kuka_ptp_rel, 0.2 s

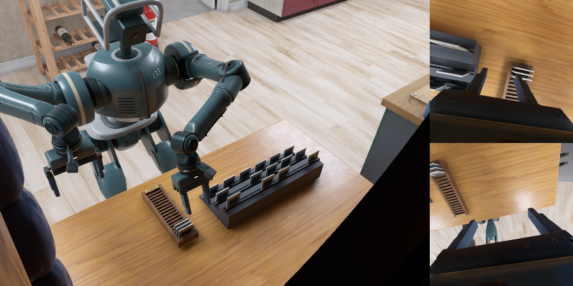R joints -19 127 34 105 -54 89 -148, 394 -326 1005, 0 0 -100, 0 -100 0, 110. L joints 110 3 -111 78 -85 69 -106, 540 -42 867, 34 0 -94, 0 -100 0, 59. Torso joints 252. Base. Camera 1162 -457 1772, -60 45 -66, 58 82 3

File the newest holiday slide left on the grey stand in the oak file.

R: PTP_REL {A1 -0.06, A2 0.14, A3 0.07, A4 -0.06, A5 0.07, A6 0.00, A7 0.03}
L: PTP_REL {A1 2.39, A2 8.79, A3 -1.53, A4 6.76, A5 0.04, A6 -1.16, A7 -2.56}
